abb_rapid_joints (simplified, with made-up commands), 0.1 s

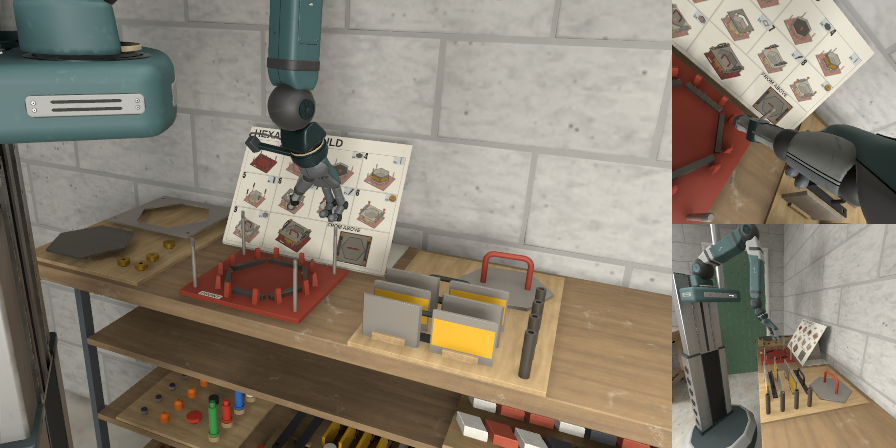R joints -26 55 128 -31 -13, 405 178 178, -9 -19 -98, 79 59 -18, 0, tips 90 61 90, 23 69 98, 5 71 105. Torso joints 965. Base. Camera 96 -760 553, 32 88 -35, 94 -33 3
MoveAbsJ [-26.2,55.3,128.4,-30.6,-12.8], v10, fine, tool0;
g_MoveTo 0.0;
Set_thumb [90.1,61.3,90.4];
Set_index [22.9,68.7,98.3];
Set_middle [4.8,71.3,104.6];
Set_torso [964.5];
Set_base [0.0,0.0,0.0];

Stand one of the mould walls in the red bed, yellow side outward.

MoveAbsJ [-26.3,55.3,128.3,-30.5,-12.7], v10, fine, tool0;
g_MoveTo 19.1;
Set_thumb [95.1,32.3,97.4];
Set_index [22.9,68.8,98.4];
Set_middle [4.8,71.6,104.9];
